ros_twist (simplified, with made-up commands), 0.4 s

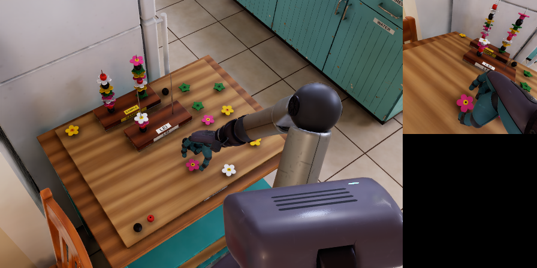R 475 -64 48, -6 37 -93, 97 25 4, 36, tips 15 12 124, 15 82 125, 7 44 74, -10 40 66, -21 39 59. Base. Camera -91 335 1141, 47 -35 -81, -58 -82 2

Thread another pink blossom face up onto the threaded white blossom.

twist: {linear: {x: 0.002, y: 0.002, z: -0.028}, angular: {x: 0.00, y: 0.00, z: 0.00}}
gripper: {position: 0.026}
thumb: {thumb_x: 0.000, thumb_y: 0.006, thumb_z: 0.000}
index: {index_x: 0.000, index_y: -0.012, index_z: 0.000}
middle: {middle_x: 0.000, middle_y: 0.000, middle_z: 0.000}
ring: {ring_x: 0.000, ring_y: 0.000, ring_z: 0.000}
little: {little_x: 0.000, little_y: 0.000, little_z: 0.000}
cmd_vel: {linear: {x: 0.000, y: 0.000}, angular: {z: 0.000}}
